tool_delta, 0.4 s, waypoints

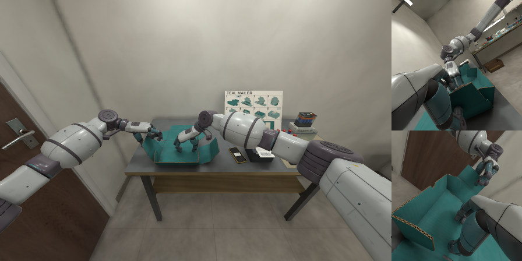R -54 536 584, -1 99 15, -100 -2 2, 58, tips 22 19 153, 30 98 155, 6 98 154. L -226 466 561, 45 89 5, -88 46 -10, 32, tips 24 -21 135, 25 -92 135, 8 -55 93. Base. Head 0 34. Camera 560, 0 56 83, 100 0 0

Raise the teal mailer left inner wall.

R502499515499500500497t502503501i500500501m500500500 L457492457477499495496t502496498i500500500m500500500 B500500500 E499500
